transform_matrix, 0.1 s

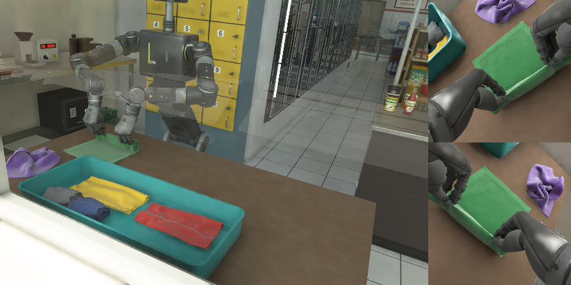R 481 -18 855, -41 9 -91, 91 14 -40, 0, tips 16 39 125, 22 51 126, 2 48 124, -13 47 122, -28 49 109. L 484 131 857, -41 -9 -91, -91 14 40, 0, tips 15 -37 125, 21 -51 126, 8 -49 125, -12 -47 122, -27 -49 110. Base. Camera 1587 1092 1463, -83 -40 -38, -46 88 9
right matrix: -0.095 0.907 -0.410 0.481 0.986 0.143 0.087 -0.018 0.137 -0.396 -0.908 0.855; gripper: 0.000; thumb: 0.016 0.039 0.125; index: 0.022 0.051 0.126; middle: 0.002 0.048 0.124; ring: -0.013 0.047 0.122; little: -0.028 0.049 0.109
left matrix: -0.090 -0.906 -0.413 0.484 -0.987 0.138 -0.086 0.131 0.135 0.400 -0.907 0.857; gripper: 0.000; thumb: 0.015 -0.037 0.125; index: 0.021 -0.051 0.126; middle: 0.008 -0.049 0.125; ring: -0.012 -0.047 0.122; little: -0.027 -0.049 0.110
base: 0.000 0.000 0.000

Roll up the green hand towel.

right matrix: -0.081 0.861 -0.502 0.492 0.986 0.143 0.086 -0.017 0.146 -0.488 -0.861 0.853; thumb: 0.020 0.078 0.104; index: 0.018 0.027 0.114; middle: 0.005 0.039 0.119; little: -0.027 0.050 0.109
left matrix: -0.076 -0.862 -0.502 0.495 -0.986 0.138 -0.089 0.132 0.146 0.488 -0.860 0.854; thumb: 0.020 -0.074 0.105; index: 0.019 -0.028 0.115; middle: 0.005 -0.038 0.119; ring: -0.012 -0.048 0.122
